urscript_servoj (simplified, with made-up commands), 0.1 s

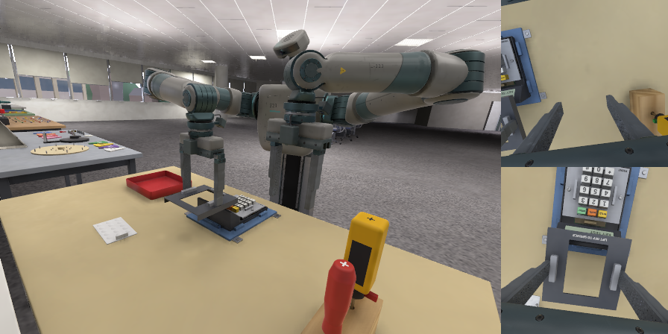R joints 99 20 -101 92 -81 82 -99, 624 -49 118, -1 0 -100, 19 98 0, 125. L joints 106 38 -101 97 102 -87 44, 631 211 177, 0 -1 -100, 22 97 -1, 82. Torso joints 643. Base. Camera 1103 351 376, -85 -44 -27, -47 88 5
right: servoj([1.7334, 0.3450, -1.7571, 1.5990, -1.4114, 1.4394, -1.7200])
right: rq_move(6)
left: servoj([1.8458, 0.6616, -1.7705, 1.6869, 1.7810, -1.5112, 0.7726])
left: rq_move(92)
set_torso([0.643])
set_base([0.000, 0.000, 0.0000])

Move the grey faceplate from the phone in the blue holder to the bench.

right: servoj([1.6905, 0.3026, -1.7678, 1.3845, -1.4304, 1.4354, -1.8867])
right: rq_move(26)
left: servoj([1.8805, 0.7246, -1.7701, 1.5882, 1.8019, -1.5686, 0.6080])
left: rq_move(101)
set_torso([0.642])
set_base([0.000, 0.000, 0.0002])
